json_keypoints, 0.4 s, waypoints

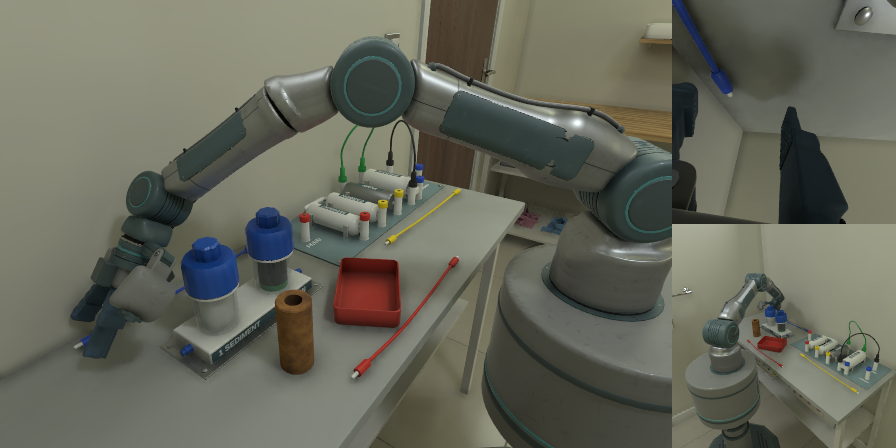R 400 718 44, -22 58 -78, -97 -20 13, 90. Base. Camera -206 664 508, 75 -48 -46, -54 -84 0
{"arm": {"points": [427.1, 648.0, 137.6, 453.7, 728.4, 36.4, 346.8, 706.8, 50.9]}, "base": [0.0, 0.0, 0.000]}

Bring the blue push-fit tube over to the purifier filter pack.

{"arm": {"points": [427.1, 648.7, 114.3, 454.0, 729.6, 13.6, 347.0, 708.9, 28.4]}, "base": [0.1, -0.1, 0.000]}
